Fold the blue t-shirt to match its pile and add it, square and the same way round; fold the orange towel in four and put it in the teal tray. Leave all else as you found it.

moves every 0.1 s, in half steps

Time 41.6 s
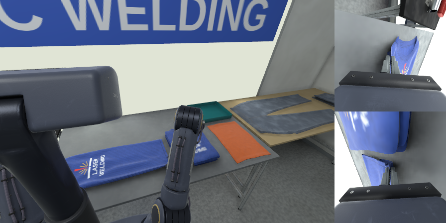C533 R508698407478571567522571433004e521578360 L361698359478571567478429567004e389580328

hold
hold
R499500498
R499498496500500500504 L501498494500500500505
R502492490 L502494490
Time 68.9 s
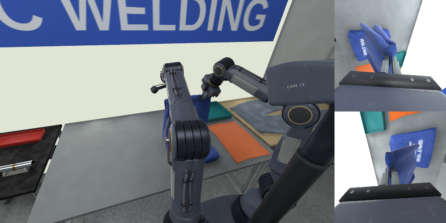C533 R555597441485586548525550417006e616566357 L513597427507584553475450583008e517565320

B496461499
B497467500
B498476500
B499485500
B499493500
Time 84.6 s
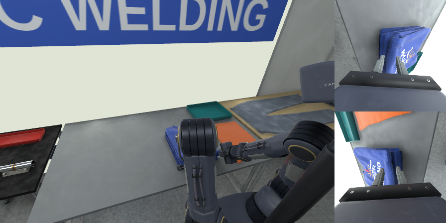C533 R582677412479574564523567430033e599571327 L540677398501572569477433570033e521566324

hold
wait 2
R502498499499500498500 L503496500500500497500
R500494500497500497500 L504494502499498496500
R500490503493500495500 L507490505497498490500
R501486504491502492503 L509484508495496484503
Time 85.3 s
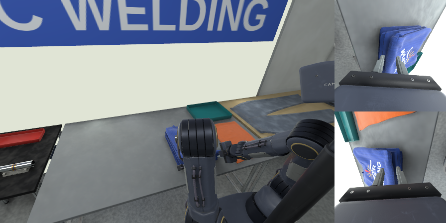C533 R581676412481576562525565428033e602570328 L541676399503573568474435571033e520566323

R502478512488502489500 L508476514491494479500
R501470514489500486505 L509468518490494475505
R502466519487500484500 L509464524490494472500
R502464522486502486500 L507460525489494470500
R501462527484502487500 L504458527488496479500e558490489
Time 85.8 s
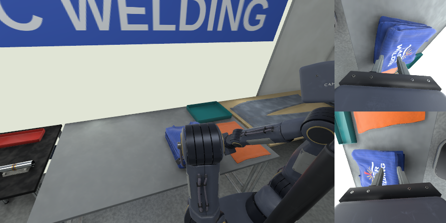C533 R582670416490583554531555422038e617565337 L542669403515576563458447574038e524565316

R503458529484502490500 L500456528486500488500
R502452534481502492505 L491454530481504495506
R501446540478504492500 L488446536477508500500
R502442547475504492503 L484442541474510503500
R502442547477502493500e485508543 L483444542473510504500
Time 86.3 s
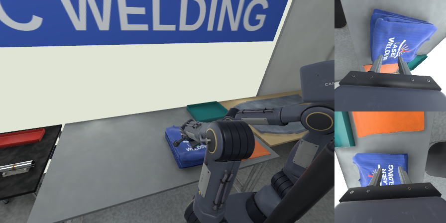C533 R582656427500593537533535412046e623564350 L540655413523585547457465584044e540564320

R503442549476502496500e477510542 L479444540472508507505
R501446546478502498500 L478448536473506514500
R501446543477502500505 L475448533473504517500
R501448543478502502500 L472450533471504518500
R501450543480500504500 L468452531473504517504e524532578
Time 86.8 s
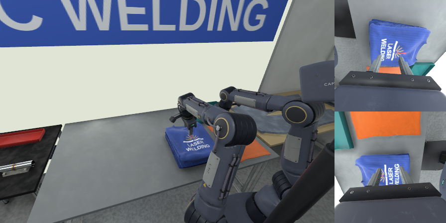C533 R582641439502599517532515406051e617568362 L534641423514597522465484592049e550569337

R499454540480500504500 L466454528474504519500
R500458536481502502503 L468458524477504516500
R501468527486502501500 L474468519482504512500
R501476520490500500500 L479476512485502510500
R500484510493500501500 L488484507489502506500
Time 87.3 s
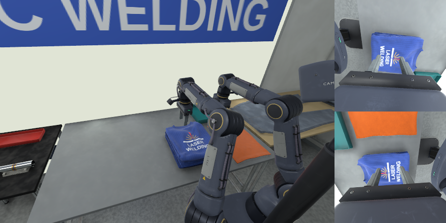C533 R582632448500600502531502405054e612573374 L526632430501600502469498595053e551577354

R501490504 L494490502
R501494502 L497496500498500501500
hold
hold
L500498497
hold
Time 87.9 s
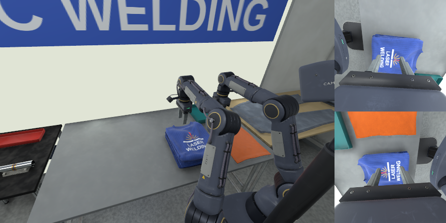C533 R582631449500600500531500405054e612574376 L525631430500600500469500595053e550579356

hold
R497498497 L500498497
hold
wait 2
B500499500
B501493500
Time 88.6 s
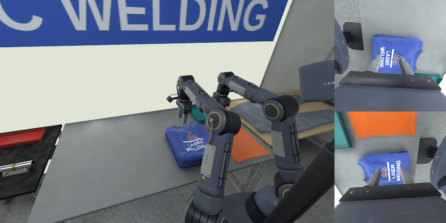C533 R582631449500600500531500405054e611574376 L525631430500600500469500595053e550578356

B502482501
L504498499 B504469501
B506458501
B507448502
B508440503
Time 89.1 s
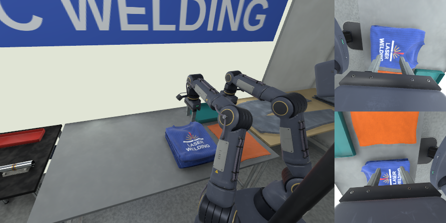C533 R597631456500600500532500405054e627575383 L540631437500600500469500595053e566578363

B509435503
B509435502
B508436502
B508440502
B507447502
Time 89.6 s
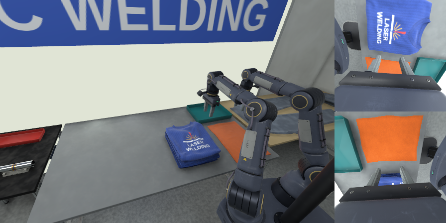C533 R626631470500600500532500405054e656574398 L570630451500600500468500595053e596578377

B506456501
B504468501
B503481500
hold
hold
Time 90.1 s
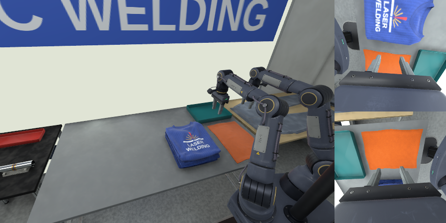C533 R639631477500600500533500405054e670574404 L583630457500600500468500595053e609578383

hold
hold
hold
hold
hold
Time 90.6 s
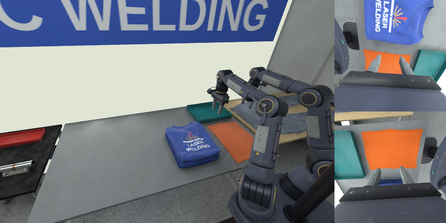C533 R639631477500600500533500405054e670574404 L583630457500600500468500595053e609578383

R506504498 L506504498
R514512499 L514512502
R527524501 L527524504
R538536505500502500500 L538536508500502500500
R549548507 L549550509
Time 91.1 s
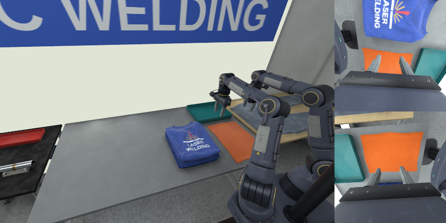C533 R645637478500600500532500405054e672574404 L589637459500600500468500595053e611579383

R556560506500502500500 L556562512500502500500
R556566506 L556566512e537520511
R555570507500502500500 L553572511500502500500e537524514
R551572505 L549574509502502499500e533524515
R545574505502502499500 L543574509502502499500e528524516
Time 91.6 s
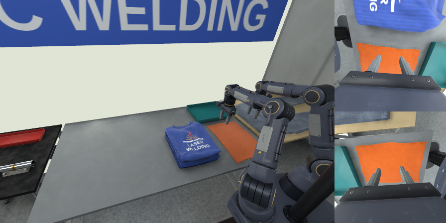C533 R658654480500600500531500405054e677574407 L601654462500600500470500595053e620584386

R537574504502502499500 L536574507e525524518
R531574503500504500500 L531574506500502500500e524526520
R524578501 L527578504
R520580499 L521580504500502500500
R514578499e485522530 L514580502502502499500
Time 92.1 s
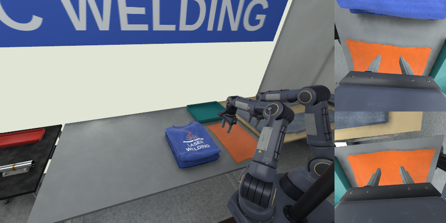C533 R666676481500600499529500404054e677578413 L610676464500600500471500596053e626591391

R512580498 L511582501
R509582498 L511584501e516538526
R509582498 L511582501
R506570498 L507570499
R503558497 L502556499
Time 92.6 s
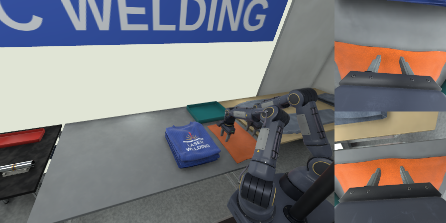C533 R668697481500600499529499404054e674585422 L612697465500600500472500596053e629599397

R499540498 L500540497
R499524498 L500524497
R497508497 L499510498
L499502498
hold
hold
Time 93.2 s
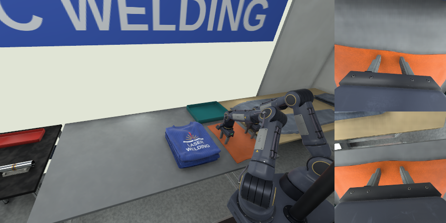C533 R668702481500600500529500404054e673588425 L612702465500600500472500596053e629602399

hold
R502500499 L499502498
R502504499 L499504498
R499506498 L500506497
R499504498 L500504497
R499504498 L499506498
hold
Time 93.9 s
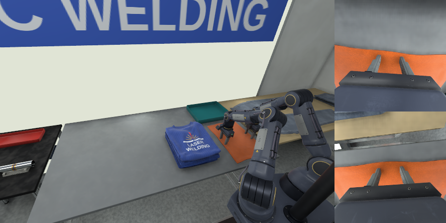C533 R669702481500600500529500404054e673589426 L612702465500600500472500596053e629603400

R499504498
R499504498500502500493 L500506497500500500494
L500504497
hold
hold
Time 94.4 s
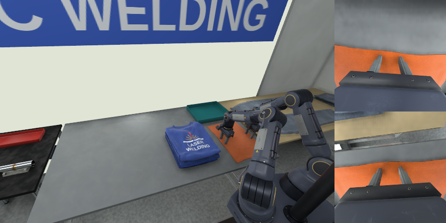C533 R668702481500600500528500404047e673589426 L612702465500600500472500596047e629603400

R500504497500500500492 L499506498500500500492
hold
L497504497
hold
R500502497500500500492 L499504498500500500492
hold
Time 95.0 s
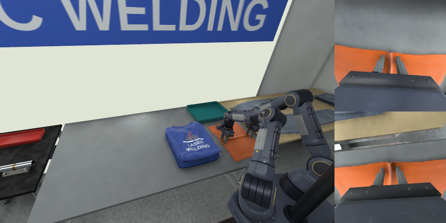C533 R668702481500600500528500404032e673589426 L612702465500600500472500596031e629603400

R500504497
hold
R500504497500500500492 L499504496500500500492
hold
R499504496500500500497
hold
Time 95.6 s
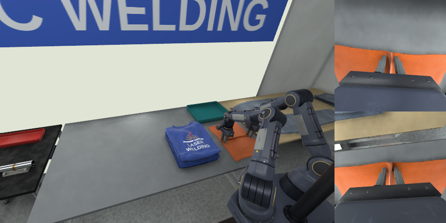C533 R668702481500600500528500404022e673589426 L612702465500600500472500596024e629602400

R500504497500500500494 L500506497500500500492
hold
L499504498
hold
R500504497500500500493 L497504497500500500493
hold
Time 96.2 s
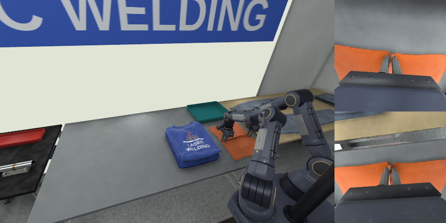C533 R668702481499600500528500404009e673589426 L612702465501600501472500596009e629603400

L499506496498500501497
hold
R500504497499500498495 L499504496
L499504496500500500500
hold
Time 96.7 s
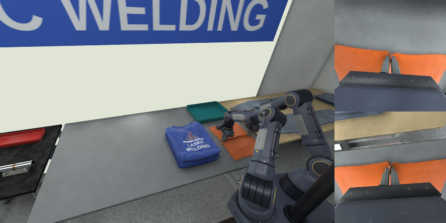C533 R668702482500600500528500404005e673589426 L612702465500600500472500596005e629603400

L499506496500500500490
hold
L499504496
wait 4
L497506497
hold
hold
R501498494 L499500493
R501494492 L500496490
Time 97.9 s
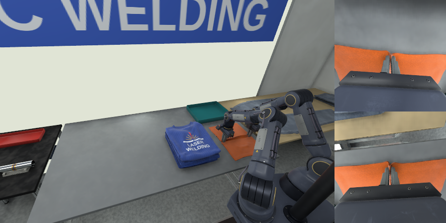C533 R668702481500600500528500404005e673588425 L613702465500600500472500596004e629602400

R502484486 L499486483497498500500
R501472482499498498500 L498472478
R500460474 L500458472497498500500
R501454469496498498500 L501454466496498498500
R502448465496498498500 L500448462496498498500
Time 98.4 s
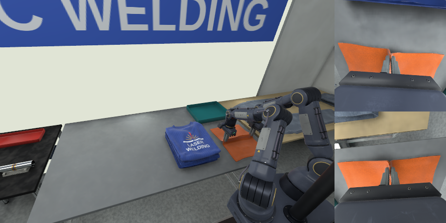C533 R669694476501600498529498404005e675583420 L613694458501600498471503596004e629596395

R501446463496498498500 L501446460496498498500e504466466
R501446463496498498500 L500446459494498499500
R503448462494498499500 L503448459494498499500
R503450462494498499500 L500450459
R501450460496498498500 L502450458494498499500
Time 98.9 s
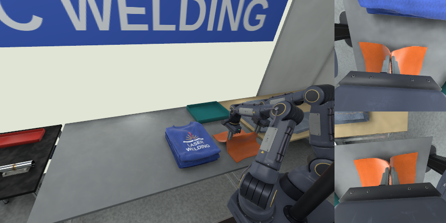C533 R670680466502600494531494405005e680575409 L613680448502600494470506595004e629586385

R502448458495498497500e513478456 L502448458494498499500
R503450459493498498500e514482460 L503450456493498498500
R502450458493500498500 L503450456493500498500
R502450455493500498500 L502450455493500498500e495474463
R502450455493500498500 L504450453493500498500e496476460
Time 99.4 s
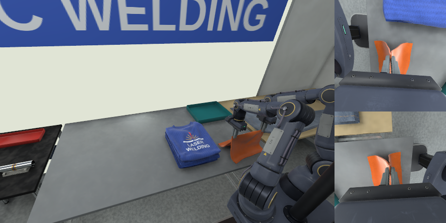C533 R670667455503599490531489406005e686569397 L614667437503599489469511594004e627579374

R504452453493500498500 L504452453493500498500e491478461
R504454453493500498500 L502454455493500498500e489478460
R502456455495500497500 L503456456493498498500
R503462462495500497500 L503464462
R502470468 L502470470496500498500
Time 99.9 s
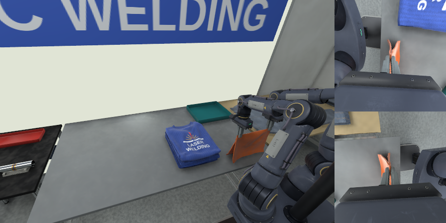C533 R672656445505599485531484406005e695566388 L615656427505599485469516594004e624573363

R500480477497500500500 L501480479
R500486484497500500500 L500486487497500500500
hold
L499496496
hold
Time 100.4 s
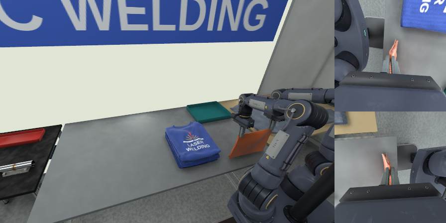C533 R672654443505599484531483406005e698566386 L615654425505598484469517594004e623572360

hold
L500500497
hold
L500502497
hold
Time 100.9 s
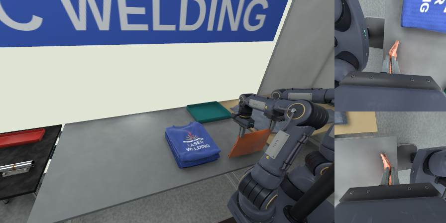C533 R672654443505599484531483406005e698566386 L615654425505599484469517594004e623572360

hold
hold
hold
hold
hold
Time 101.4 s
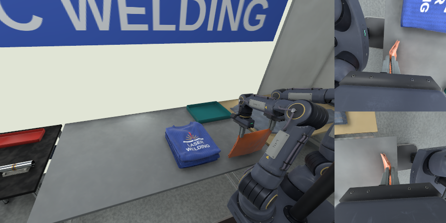C533 R672654443505599484531483406005e698566386 L615654425505599484469517594004e623572360

hold
hold
hold
hold
R499500498 L498502501
R497504503 L497504503
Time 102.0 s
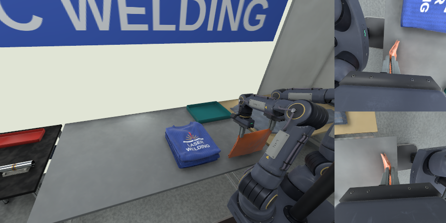C533 R672654443505599484531483406005e698566386 L615654425505599484469517594004e623572361

R495508507497498500500 L497508505497500500500
R495512509 L496512508
R494518515 L494516515
R492522519499500498500 L492520519499500498500
R490528523496500498500 L490526523496500498500e507520541
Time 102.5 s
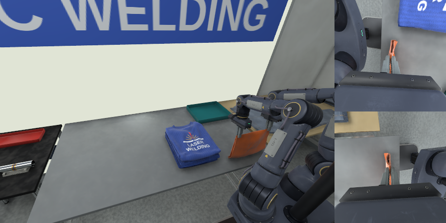C533 R670658446506598482531481407005e691566391 L614658428506598482469519593004e623574366

R489530527494500499500 L489530527495500497500
R488532530494500499500 L490532529493500498500
R488532530493500498500 L489532527493500498500
R488534530493500498500 L490534529493500498500
R488534530495500497500 L488534530495500497500
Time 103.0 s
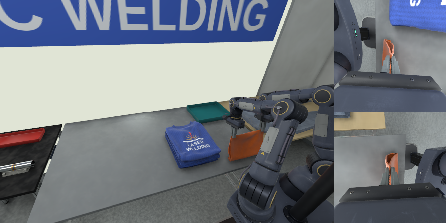C533 R667667455508597476531475408005e680571402 L611667436507597476470525592004e623580379

R488532530495500497500 L488534530493500498500
R490532529493500498500e461532547 L488532530493500498500
R490532529493500498500 L490532529493500498500
R488532530493500498500 L488532530493500498500e493540549
R488532530493500498500 L488532530492500496500e493544549
